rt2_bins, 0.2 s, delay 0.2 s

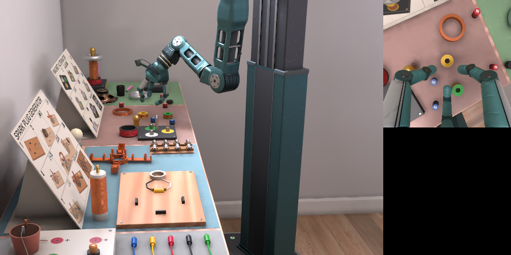R 236 -343 887, 15 -33 -93, -98 -19 -9, 51, tips 0 -34 153, 29 17 152, -29 17 153. Base. Camera 1118 1596 1470, -46 -83 -31, -88 48 1

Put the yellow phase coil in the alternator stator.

0 132 119 117 153 141 130 168 128 128 128 128 128 128 128 128 128 128 128 128
